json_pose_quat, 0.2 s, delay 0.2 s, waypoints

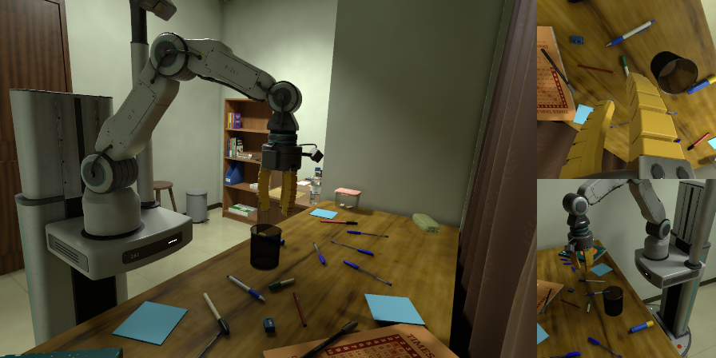R 485 155 199, 0 0 -100, -93 37 0, 36. Camera 814 -390 403, -54 82 -21, 83 56 5
{"arm": {"position": [0.485, 0.155, 0.199], "rotation": [0.001, -0.560, 0.829, -0.001], "gripper": 0.036}}

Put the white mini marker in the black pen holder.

{"arm": {"position": [0.485, 0.154, 0.175], "rotation": [0.001, -0.561, 0.828, 0.002], "gripper": 0.035}}
